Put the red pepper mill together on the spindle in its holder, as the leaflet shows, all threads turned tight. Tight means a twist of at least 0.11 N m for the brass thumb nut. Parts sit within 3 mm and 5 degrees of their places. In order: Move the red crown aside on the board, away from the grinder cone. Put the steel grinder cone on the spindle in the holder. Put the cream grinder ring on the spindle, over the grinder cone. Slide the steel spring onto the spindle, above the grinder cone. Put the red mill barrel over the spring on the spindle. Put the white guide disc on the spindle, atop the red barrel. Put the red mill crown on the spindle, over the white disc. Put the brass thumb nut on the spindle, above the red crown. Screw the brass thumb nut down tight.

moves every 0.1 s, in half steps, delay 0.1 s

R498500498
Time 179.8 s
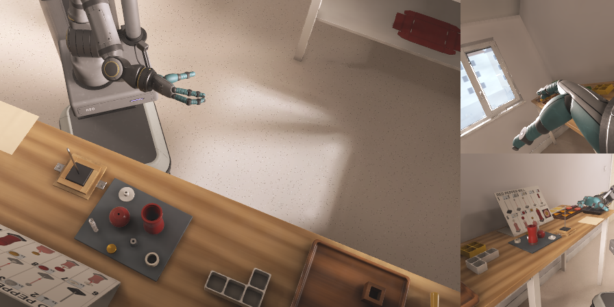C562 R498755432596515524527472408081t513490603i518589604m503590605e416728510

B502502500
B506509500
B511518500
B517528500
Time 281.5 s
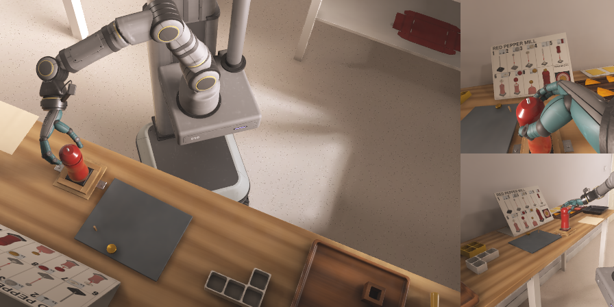C562 R417780393560558445432500426058t512504605i520574605m505574605e476732464

R500484498m500501500e500484502
R500470498e500470502
R500456500e500456502
R502446498e502450500
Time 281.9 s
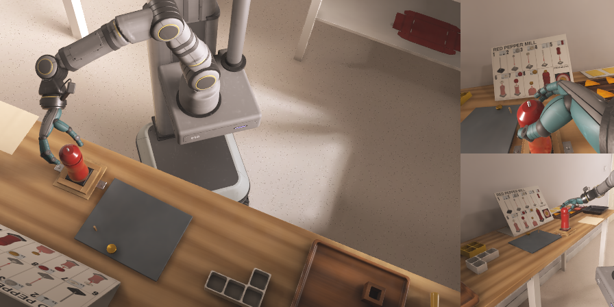C562 R417777393560558445432500426062t512502605i520576605m505576605e476730464

R502436498e504446501
R502440498e502446500
R500444498e500448500
R500448498e500448500
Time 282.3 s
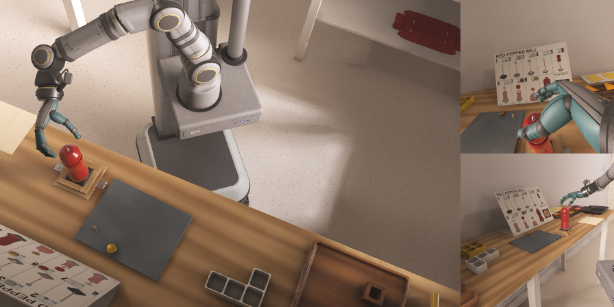C562 R417767393560558445432500426062t512502605i520576605m505576605e476721464

R500448498e500448500
R500448498e500448500
R500450498e500448500
R500448498e500448500
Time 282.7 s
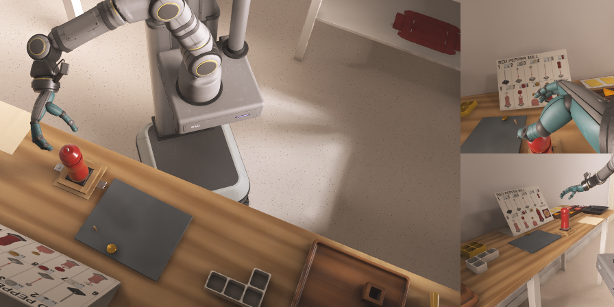C562 R417758393560558445432500426062t512502605i520576605m505576605e476712464

R500448498e500448500
R500448498e500448500
R500450498e500448500
R500450498e500448500
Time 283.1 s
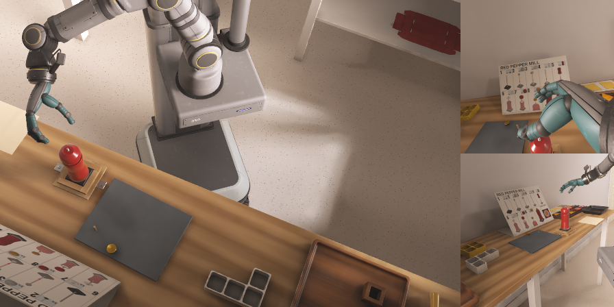C562 R417748393560558445432500426062t512502605i520576605m505576605e476700464

R500450498e500448500
R500446498e500448500
R502446498e500448500
R502452498e500448500
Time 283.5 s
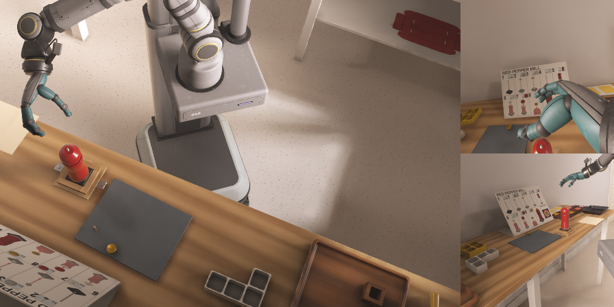C562 R417740393560558445432500426062t512502605i520576605m505576605e476694464

R502464498e496452499
R500478498e496466499
hold
hold
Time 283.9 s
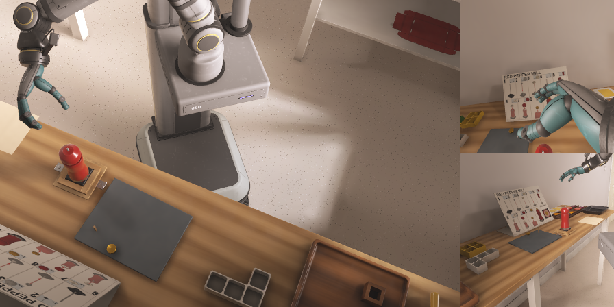C562 R417734393560558445432500426062t512502605i520576605m505576605e476685464

hold
R503500495
R509506488502498502500t500502500i500497500m500497500
R518530473504490511500t500508500i500491500m500492500
R530554459506482520500t500512500i500488500m500488500
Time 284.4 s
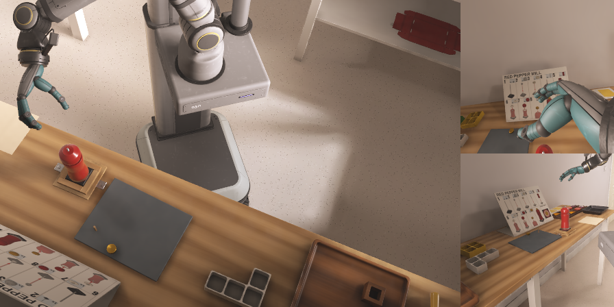C562 R418734392560559445433500426059t512503605i520575605m505575605e476685464

R535572446508476528500t500511500i500495500m500495500
R538578441510474531500t500503500i500495500m500495500
R538580439511472533500t500503500m500497500
R539580437511472533500i500498500m500498500
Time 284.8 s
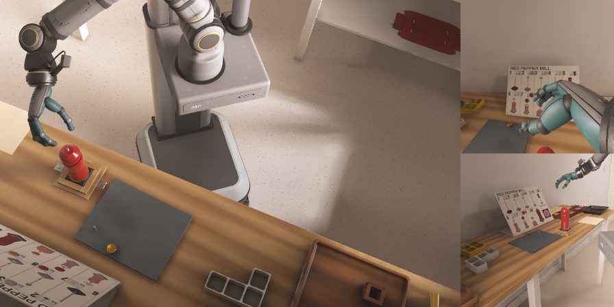C562 R424747383556570457444494417040t512513605i520565605m505566605e473687459

R539580435511472533500t501507499i500496499m500496499
R537580435509472533500t500501500i500499500m500499500
R537580435509472533500
R535580434511472535500
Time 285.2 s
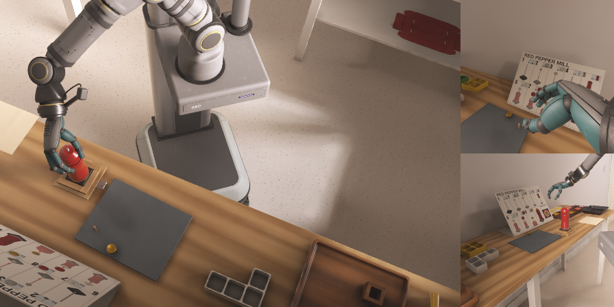C562 R430761373548583470461490408034t513516604i520562605m505563605e470691453

R533580434511472535500t500499500i500501500
R534580432511472533500
R534578432509472533500
R534578430509472533500
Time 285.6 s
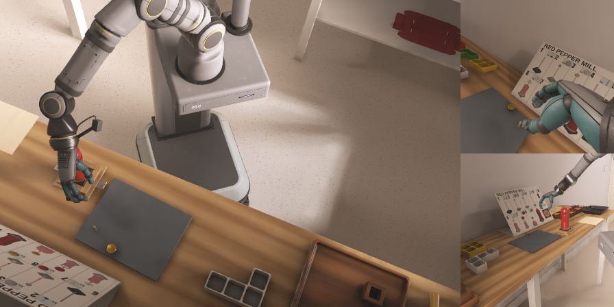C562 R434774363536592482477489403036t513515605i520563605m505563605e468695446

R532576429509472535500
R530578429511472533500
R531576427511472533500
R528574428509472533500
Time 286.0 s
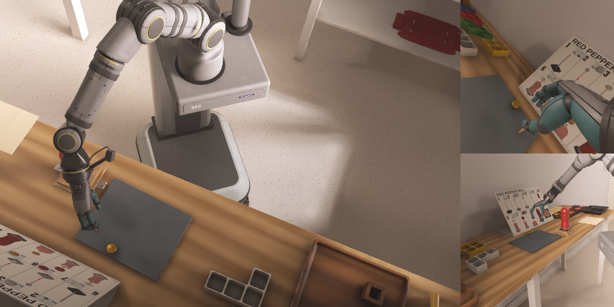C562 R440789350517598494498494400036t513515605i520564605m505563605e467706433

R527566436508476530500
R520552449505480524500
R513532468503488515500
R505514485
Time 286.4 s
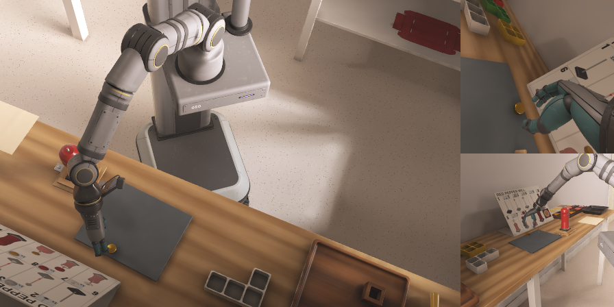C562 R443800340502600499512499401036t513515605i520564605m505563605e469713425

hold
hold
hold
R504508499
R506518499
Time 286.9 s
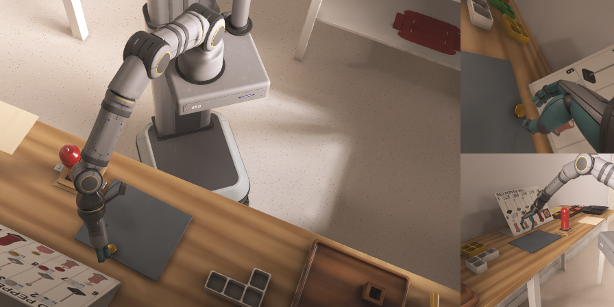C562 R444802339499600500515500401036t513515605i520564605m505563605e470715423

R511532498
R513536499
R512532501
R508522500t500503500i500497500m500497500
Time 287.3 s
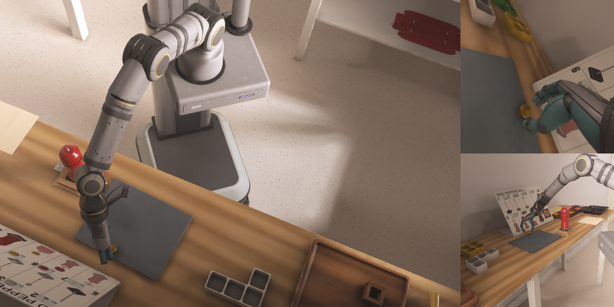C562 R446807338500600500515500401036t513515605i520564605m505563605e469718422

R506512499t500505500i500495500m500495500
R504508501t500505500m500495500
Rt500505500i500495500m500495500
Rt500504500i500495500m500495500
